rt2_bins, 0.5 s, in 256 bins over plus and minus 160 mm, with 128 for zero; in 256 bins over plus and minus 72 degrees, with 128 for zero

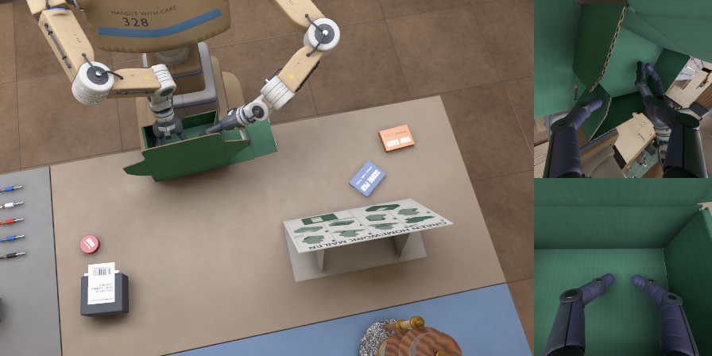R 396 -43 18, 61 1 -80, 1 -100 -1, 24, tips 0 -20 146, 0 20 146. L 359 86 84, -11 -71 -70, 41 -67 62, 61, tips 0 38 146, 0 -39 147. Base. Camera 1040 119 1545, -32 7 -94, 20 98 1

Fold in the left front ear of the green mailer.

0 128 128 128 128 128 128 203 128 128 128 128 128 128 113 109 129 124 126 109 138 128 128 128 128 129 128 128 128 128
